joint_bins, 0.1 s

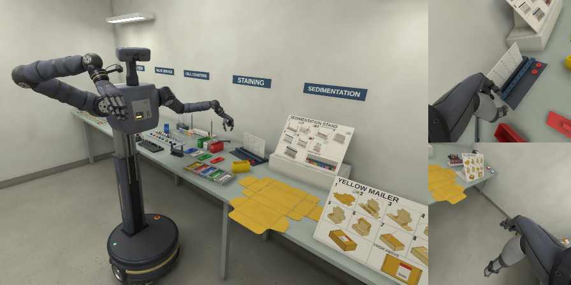R joints 10 120 20 118 109 -69 37, 422 -331 532, 0 0 -100, 100 0 0, 96, tips 15 -12 123, 21 106 124, 4 106 125, -13 107 122, -28 104 102. L joints -46 49 57 113 46 -71 39, 317 629 214, 6 -4 -100, -67 -75 -1, 14, tips 15 -27 124, 15 -68 126, 6 -44 74, -10 -40 66, -22 -39 60. Torso joints 812. Base. Camera 1304 -826 777, -57 74 -36, 79 62 2

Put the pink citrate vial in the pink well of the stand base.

128 128 128 128 128 128 128 255 128 128 128 128 128 128 128 128 128 128 128 128 128 128 128 128 128 128 128 128 128 128 37 128 128 128 128 128 128 128 128 128 128 128 128 128 128 128 128 128 128 118
